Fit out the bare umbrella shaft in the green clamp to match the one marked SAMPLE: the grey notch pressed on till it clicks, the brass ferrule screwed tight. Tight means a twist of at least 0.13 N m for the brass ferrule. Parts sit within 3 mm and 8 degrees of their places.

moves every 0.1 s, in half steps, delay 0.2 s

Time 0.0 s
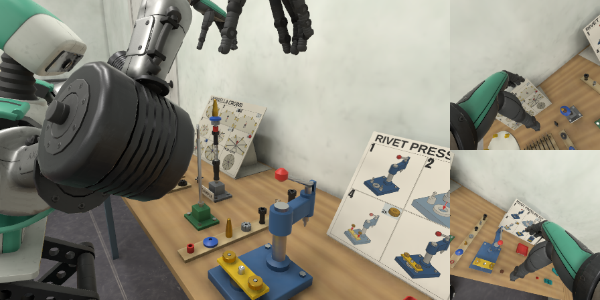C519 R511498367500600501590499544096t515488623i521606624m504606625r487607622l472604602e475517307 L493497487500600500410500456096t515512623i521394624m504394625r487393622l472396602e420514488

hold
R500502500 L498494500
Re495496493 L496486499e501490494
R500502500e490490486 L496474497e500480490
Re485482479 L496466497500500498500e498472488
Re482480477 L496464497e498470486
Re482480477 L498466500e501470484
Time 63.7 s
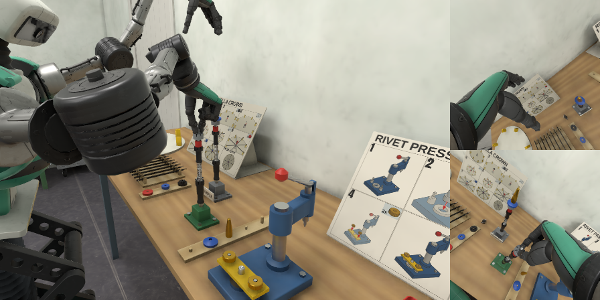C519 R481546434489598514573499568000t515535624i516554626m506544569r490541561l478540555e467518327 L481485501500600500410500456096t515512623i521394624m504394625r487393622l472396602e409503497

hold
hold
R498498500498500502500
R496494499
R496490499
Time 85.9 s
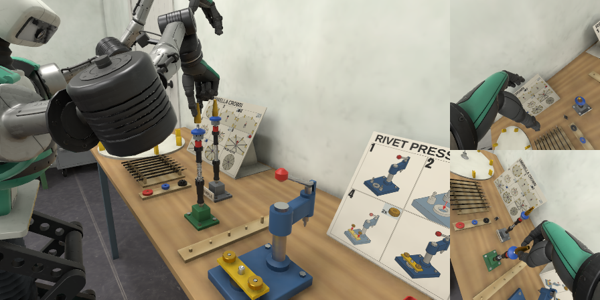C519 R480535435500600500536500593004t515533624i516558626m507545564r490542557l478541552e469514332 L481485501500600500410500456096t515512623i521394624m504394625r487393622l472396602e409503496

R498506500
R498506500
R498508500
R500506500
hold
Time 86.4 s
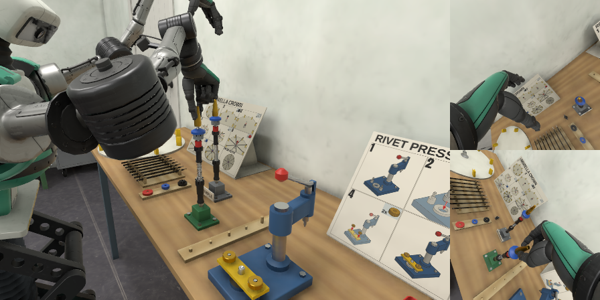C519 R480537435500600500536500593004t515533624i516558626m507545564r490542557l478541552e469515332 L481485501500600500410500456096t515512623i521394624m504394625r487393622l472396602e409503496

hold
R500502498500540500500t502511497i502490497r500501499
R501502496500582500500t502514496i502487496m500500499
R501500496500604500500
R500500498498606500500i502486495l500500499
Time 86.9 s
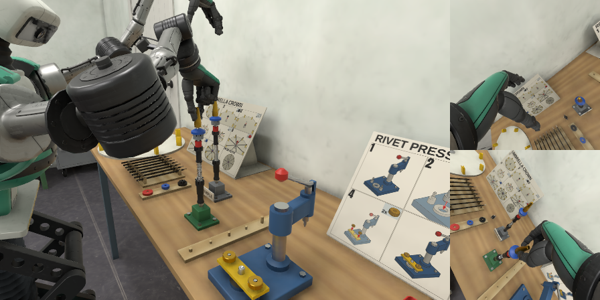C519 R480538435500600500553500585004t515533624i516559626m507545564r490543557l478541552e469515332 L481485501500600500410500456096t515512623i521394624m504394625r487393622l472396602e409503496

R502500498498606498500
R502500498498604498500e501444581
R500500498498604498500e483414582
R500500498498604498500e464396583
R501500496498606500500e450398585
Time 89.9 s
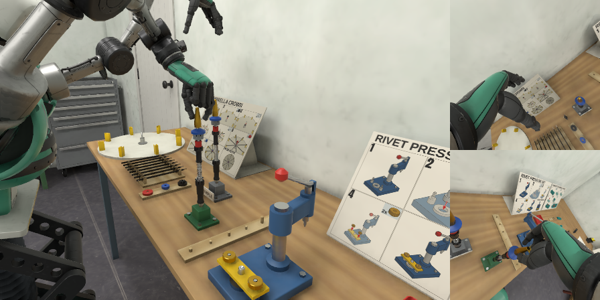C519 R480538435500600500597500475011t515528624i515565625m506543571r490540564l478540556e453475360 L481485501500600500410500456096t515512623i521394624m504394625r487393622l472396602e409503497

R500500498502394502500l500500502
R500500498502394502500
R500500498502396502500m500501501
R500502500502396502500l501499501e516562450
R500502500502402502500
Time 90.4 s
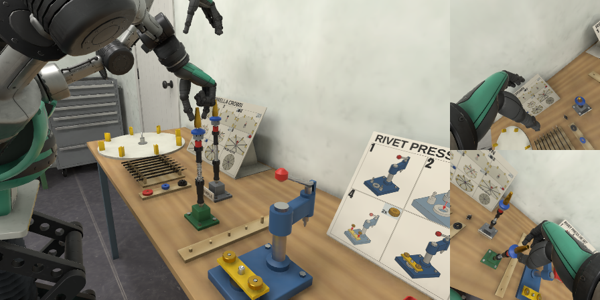C519 R480538435500600500582500558010t515529624i515565625m506543573r490540566l478540559e458486335 L481485501500600500410500456096t515512623i521394624m504394625r487393622l472396602e409503496

R500500500502438502500
R502500500502476502500
hold
hold
R498500500t500502500i500497500
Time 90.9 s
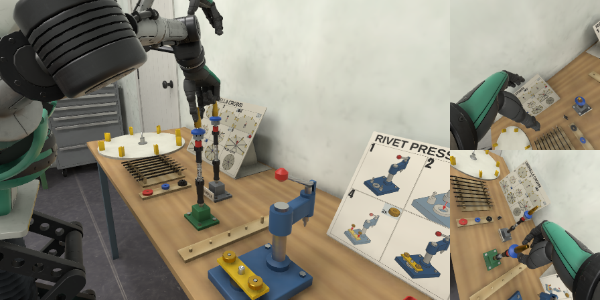C519 R480538435501600500529500596010t515529624i515565625m506544574r490540566l479539560e462497328 L481485501500600500410500456096t515512623i521394624m504394625r487393622l472396602e409503496

R498502500500504502500t500505500i500495500
R500502500500506500500
R500500500500506500500t500504500i501495500
R498498500500506500500t500501500i500498500
R498500500500512500500t501505498i501494498m500500499r500500499l500500499
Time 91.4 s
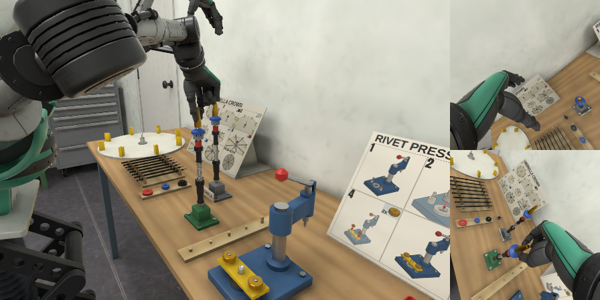C519 R480538435500600500532500595005t515533624i515561626m506544574r490540566l479539560e462497328 L481485501500600500410500456096t515512623i521394624m504394625r487393622l472396602e409503496

R500500500500544500500t502510497i502489496m500500497r500500497l500500497e489472506
R500500498500582500500t501512496i502487495
R498498500498602498500t502512496m500500497r500500497l501500497
R498498500498606498500t502511497i502490497m500500497r500500497e481432564
R500498500498606498500t502512496i502488496m500500497l501501498
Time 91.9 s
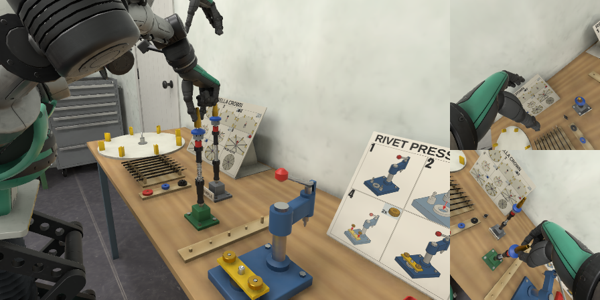C519 R480538435499600500560500580003t515534624i516559625m507544572r491540563l479539557e460492330 L482485501500600500410500456096t515512623i521394624m504394625r487393622l472396602e409503496

R502498500500606498500m500500497r500500497l500500498e481440594
R502498500498604498500m500500497l500500498
R502496500498604498500t503513496m500500497r499500497l500500498
R502496502498606500500e483478605
R502496502498606500500t504513496i502491497m500500497r500501498l500501499
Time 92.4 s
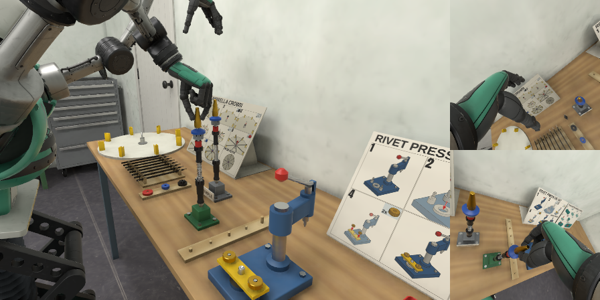C519 R480538435500600501600500498003t514533624i516558625m507544567r491540559l479539554e455477350 L481484501500600500410500456096t515512623i521394624m504394625r487393622l472396602e409503496

R502496502498606498500
R502496502500606498500
R502496502500606500500t506514496i501491497m500501499r499501499l500501499e496520572
R502498502500604500500
R502498502500604500500e497524554
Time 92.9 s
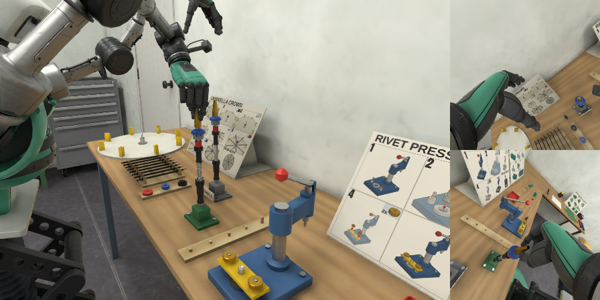C519 R480538435501600501548500412003t513533624i517558625m507544564r491540557l479540552e452476374 L481485501500600500410500456096t515512623i521394624m504394625r487393622l472396602e409503497

R502498502500598500500i501489496r500502499l500501499e486512548
R502498502502564500500
Re492498513
R502498500
hold
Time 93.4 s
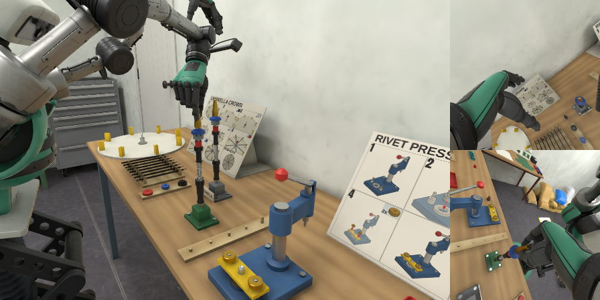C519 R480538435501600500475500403002t514535624i516560625m507545563r490543556l478542551e450480387 L481485502500600500410500456096t515512623i521394624m504394625r487393622l472396602e409503496

Rt504508498i501491497
Rt501503499i500497499
R500498500500490502500t500499500i500501500
R500500500500454502500t499499500i500501500e507496483
R500500500500416500500t499498500i500501500
R500500498500398500500t500498500i500502500
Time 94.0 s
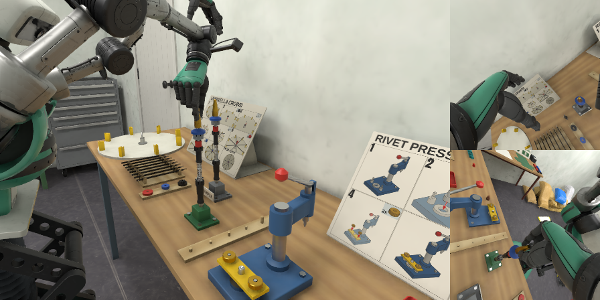C519 R480538435500600500477500403004t515534624i515561626m507545563r490543556l478542550e449479387 L481485501500600500410500456096t515512623i521394624m504394625r487393622l472396602e409503496

R498498498500394500500t500497500i500503500
R498498498500394502500i500502500
R498500500500394502500e515494419
R500502500500396500500m500500502r500499502l500499501
R500500498500396500500
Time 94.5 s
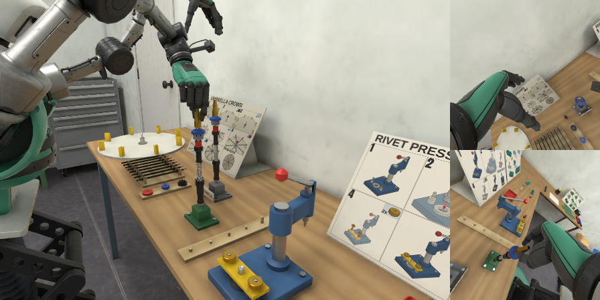C519 R480538435500600500552500415009t514531624i516564626m507545563r490543556l478542550e450474374 L481485502500600500410500456096t515512623i521394624m504394625r487393622l472396602e409503497

R498498498500396500500m500501503l501497503
R498500498502396502500t501500500m500500502r500500502l501498502
R498502498502394502500m500500502l501500502e517540397
R500502500502394502500m500498504r500500502l500500502
R500502500502394502500m499499504r500500502l500500504
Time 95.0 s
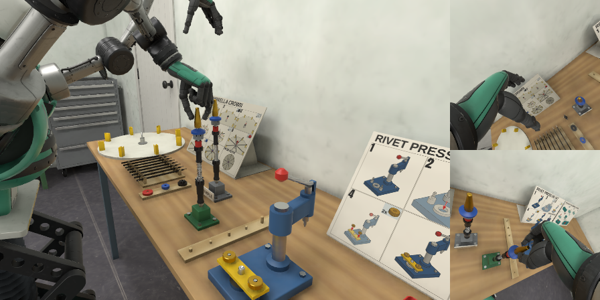C519 R480538435500600500600500503010t514530624i516564626m507546566r490542558l478539553e455478349 L481485501500600500410500456096t515512623i521394624m504394625r487393622l472396602e409503496

R500502498502396502500t500499501m499501503
R500500498502396502500m500500502r500500502l500500503e515562448
R500500500502402502500m500500502r500500502
R502500500502438502500m500500502r500500502l501500502
R502502500502476502500m500500502r500500502
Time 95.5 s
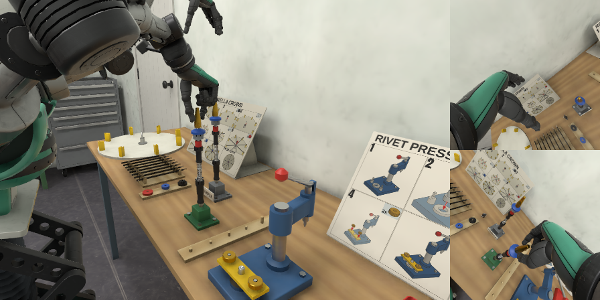C519 R480538435501600499555500584011t515529625i516564626m506545570r490542561l478539557e460493330 L481485501500600500410500456096t515512623i521394624m504394625r487393622l472396602e409503497

Rr500500502
hold
Rm500499501r500499501
Rr500499501
Rt500507500i500494500r500499501
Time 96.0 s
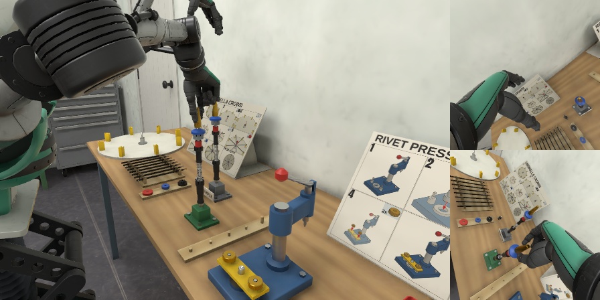C519 R480538435500600500529499596010t515529625i516564626m506544573r490541565l479539559e462497328 L481485501500600500410500456096t515512623i521394624m504394625r487393622l472396602e409503497

R500498500500504500500
Rt500507500i500494500
R498500500500504500500t500504499i500496499
R498500500500506500500t501508497i501492497m500500499r500500499l500500499
R500500500500506500500t502513495i502487495m500500497r500500497l500500497
R500500500500526500500t502514495i502485495
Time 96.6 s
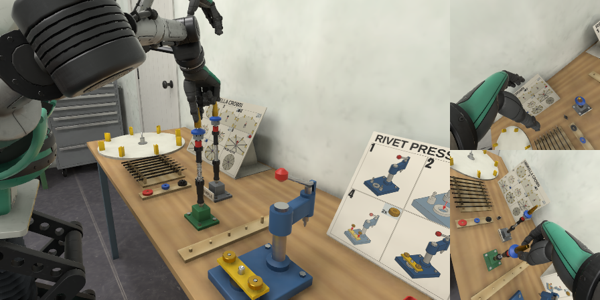C519 R480538435500600501532499595003t514533626i515561626m506543574r490540566l479539559e462497328 L481485501500600500410500456096t515512623i521394624m504394625r487393622l472396602e409503497

R498498500498564500500i502486495m500500497r500500497l501501497e485460516
R498498500498594500500m500500497r500500497
R500498500500604498500m500500497l501501498
R500498500500606498500m500500497r500500497l500500498e482432572
R500498500498606498500
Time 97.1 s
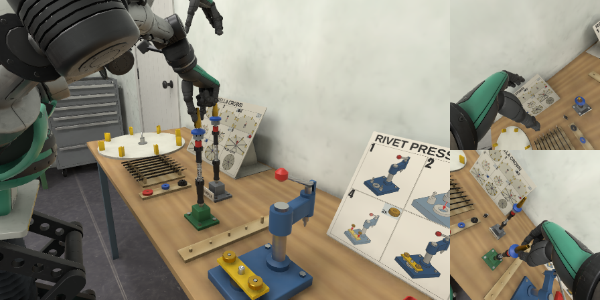C519 R480539435499600500567500574002t514534624i516559626m507544570r490540561l479540555e459490331 L481485501500600500410500456096t515512623i521394624m504394625r487393622l472396602e409503496

R502496502498606498500i502488496m500500497r500501497l500500498e479442602
R502496502498606498500
R502496502498606498500t503515496m500500497l500501498
R502496502498606500500r499501499e484486601
R502496502500604500500
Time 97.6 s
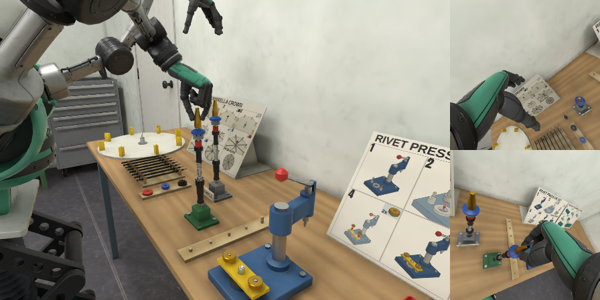C519 R480539435500600501599500488003t513533625i516558625m507544566r490541557l479540552e454476353 L481485501500600500410500456096t515512623i521394624m504394625r487393622l472396602e409503496

R502496502500604500500t506516495m500501499r499501499l500501499
R502496502498606500500
R502496502498606500500e499524571
R502496502500604500500
R502498502500604500500t508515495r500501500e489516553
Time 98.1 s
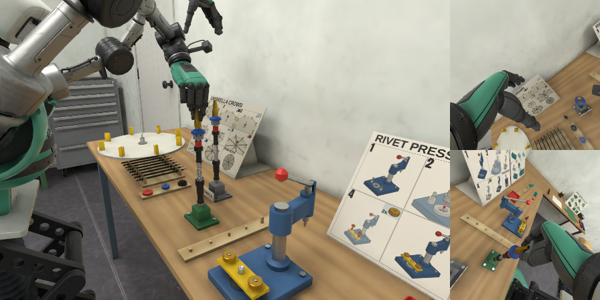C519 R480539435500600501548501412003t512533625i516558625m507545563r490542556l478542551e452477376 L481484501500600500410500456096t515512623i521394624m504394625r487393622l472396602e409503496

R502496502500582500500e481504543
R502496502500542500500
R502496500502512500500
R502498500502502500500t504512496i502486495
hold
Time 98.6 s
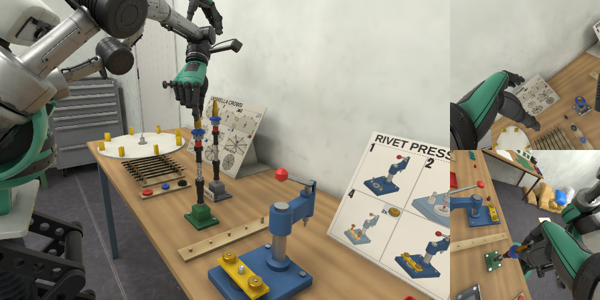C519 R480539436500600499476500403002t515535624i515560626m507545563r490543556l478542551e449480387 L481485502500600500410500456096t515512623i521394624m504394625r487393622l472396602e409503496

hold
R500500500500500500500
hold
hold
hold
R500500500500500500500
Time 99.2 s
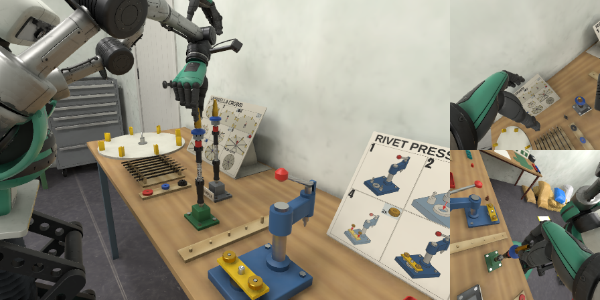C519 R479539436501600500475500403002t515535624i515560626m507545563r490543556l478542551e449480387 L481485501500600500410500456096t515512623i521394624m504394625r487393622l472396602e409503496

hold
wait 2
R502498500502498500500t503509498i502490497
R502498498502488502500t501503499i501497499
R502498498500454502500t500499500i500501500e507496481
R502498498500418502500t500499500
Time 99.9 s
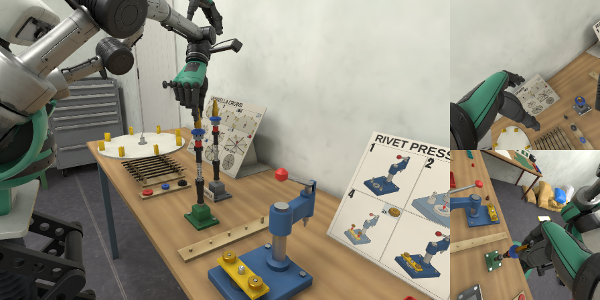C519 R479539436501600500475500403002t515535624i515560626m507545563r490543556l478542551e449480387 L481485501500600500410500456096t515512623i521394624m504394625r487393622l472396602e409503496

R502498498500398500500t500498500i499502500
R498498498500394500500t500498500i499502500
R498500498500394500500t500496500i499504500
R498500498500396500500i500503500e515492421
R498500500500396500500
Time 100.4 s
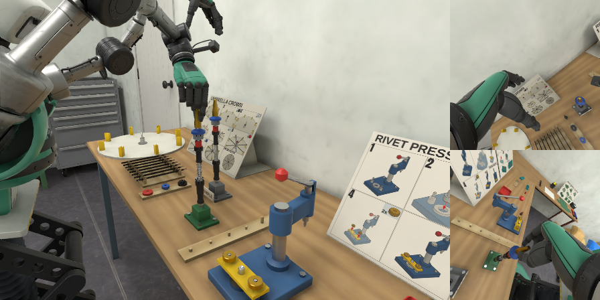C519 R480539435500600500552500415008t515531624i515563626m507545563r490543556l478542551e450475378 L481485502500600500410500456096t515512623i521394624m504394625r487393622l472396602e409503497

R500500500500396502500m500500502r500499502l500499501
R500500498500394502500i500499500m500500504r500500504l501498505
R498500498502394500500m500497506r500499504l500498504e515528395
R498502498502396500500m500499507r500498506l501498504
R498500500502396502500l501498503
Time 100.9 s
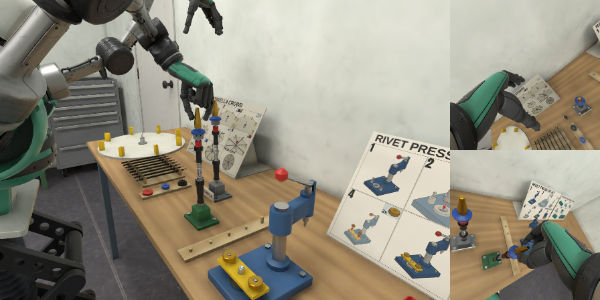C519 R480538435500600500600500494011t515529624i515566626m507544566r490542559l478540554e455476355 L481485502500600500410500456096t515512623i521394624m504394625r487393622l472396602e409503497

R498500500500394502500m499501504r500499504l501499503
R500502500502394502500e514564429
R500502498502394502500m500500502r500500502l500500501
R500500498502402502500l500501501
R502500500502438502500m500500501
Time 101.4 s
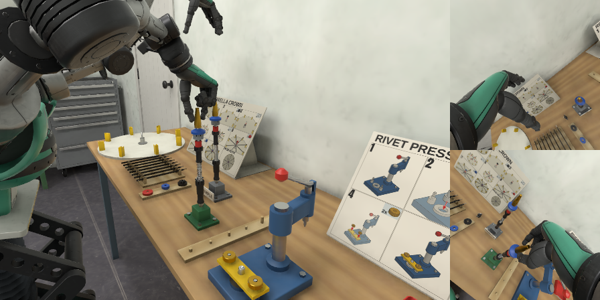C519 R480539435501600500562500578010t515529624i515565626m506543573r490540565l479538558e459490332 L481485501500600500410500456096t515512623i521394624m504394625r487393622l472396602e409503497

Rl500501501
R500500500502496502500
hold
hold
hold
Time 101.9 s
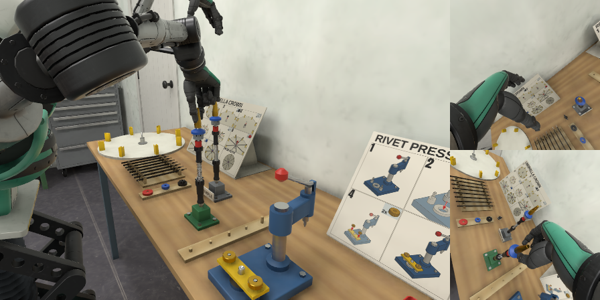C519 R480538435501600500529499596010t515529624i515565626m506543574r490540566l478539559e462498328 L481485502500600500410500456096t515512623i521394624m504394625r487393622l472396602e409503496

hold
R500500502500502500500t500505500i501493500
R498500502500504500500
R498498500500506500500t500505500i501492499
R498498500500506500500t500501500i500496499
R500500500500504500500t501505498i501492497m500500499r500500499l501500499
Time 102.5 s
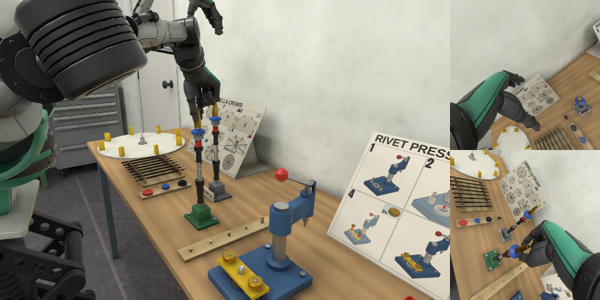C519 R480539435500600501531499595005t515532625i516561626m506543574r490540566l478539559e462498328 L481485501500600500410500456096t515512623i521394624m504394625r487393622l472396602e409503496

R500500500500510500500t501510497i502487496m500500497r500500497l501500497
R498500498498546500500t502513496i503485495e488468510
R498498498498582500500t502511497i502488496m500500497r500500497l501500497
R498498500500602500500t502509497i501489496m500500497r500500497
R500498500500606498500t502510497i501488496m500500497l500500498e481432564
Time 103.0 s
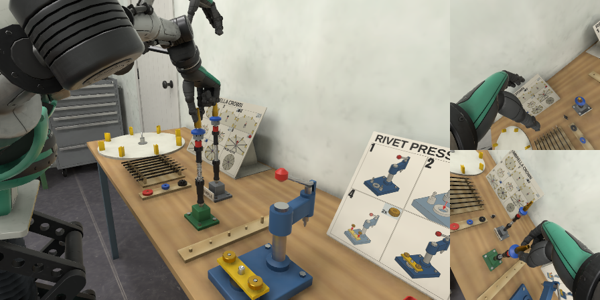C519 R480539435500600500545500589003t514533624i516559626m506543572r490540564l479539557e461495329 L482485501500600500410500456096t515512623i521394624m504394625r487393622l472396602e409503496

R500498500498606498500t503512496i502487495m500500497r500500497l500500498
R500498500498606498500t503513496i502486495m500500497l500500498
R500498500498606498500i502487495m500500497r500501497l500501498e479450602
R500496500498606498500m500500497l500501498
R500496502498606498500i502488496m500500497r500501498
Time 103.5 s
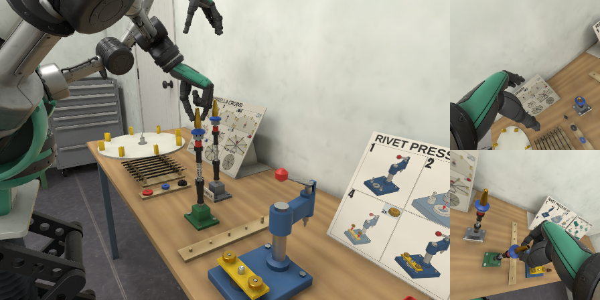C519 R480539435499600501600500508003t514533624i516558625m506544567r490540559l479540553e456480345 L481485501500600500410500456096t515512623i521394624m504394625r487393622l472396602e409503496

R502496502498606498500
R502496502500606498500t504513496m500501498r500501499l500501499e489502591
R500496502500606500500
R500496502500606500500t506514496r499501499
R502496502500604500500
